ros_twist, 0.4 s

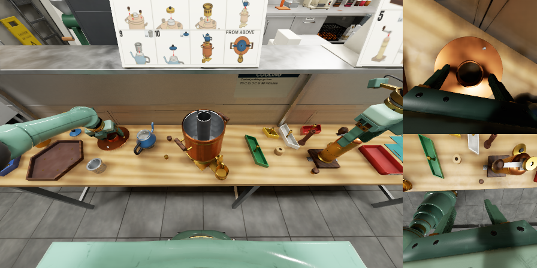R 378 -451 281, -2 -1 -100, 20 -98 0, 66. L 589 482 28, 27 7 -96, 27 -96 0, 89. Base. Head 0 52. Camera 147 0 602, 62 0 -78, 0 -100 0

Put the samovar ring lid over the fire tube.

right_twist: {linear: {x: 0.000, y: 0.000, z: 0.000}, angular: {x: 0.00, y: 0.00, z: 0.00}}
right_gripper: {position: 0.066}
left_twist: {linear: {x: 0.001, y: 0.002, z: -0.003}, angular: {x: 0.00, y: 0.00, z: 0.00}}
left_gripper: {position: 0.049}
cmd_vel: {linear: {x: 0.000, y: 0.000}, angular: {z: 0.000}}
head: {pan: 0.00, tilt: 0.00}
